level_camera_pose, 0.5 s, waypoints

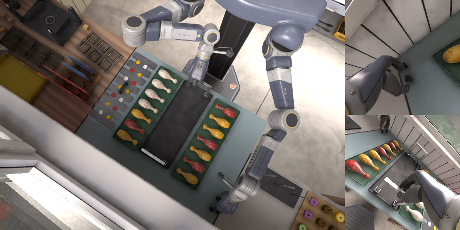R 126 979 389, 4 100 -1, -40 0 -92, 6, tips 17 38 125, 21 60 126, 4 58 125, -10 41 66, -21 39 59. L 219 1087 -173, 0 100 0, 53 0 85, 44, tips 15 -17 124, 24 -76 125, 6 -76 125, -10 -40 66, -21 -39 59. Base. Camera 1135, 0 98 22, 100 0 0
R531745347504600499460500408006t500500500i500500500m500500500r500500500l500500500 L555772207500600500553500585044t500500500i500500500m500500500r500500500l500500500 B500500500

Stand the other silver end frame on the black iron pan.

R531745347504600499460500408016t500493499i499506500m500507500r500500499l500500499 Ll499500500
